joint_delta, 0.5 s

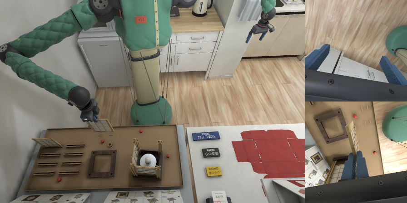R joints 49 74 -58 125 77 -87 -26, 584 -404 365, 1 3 -100, -96 28 0, 5. L joints 26 127 -90 114 115 -28 -29, 150 848 316, 0 0 -100, 0 -100 0, 110. Torso joints 943. Base. Camera 1086 -187 1146, -56 11 -82, 24 97 -3

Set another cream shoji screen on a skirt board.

R578346495463497402599495 L501500498501500502499500 T501 B500500500
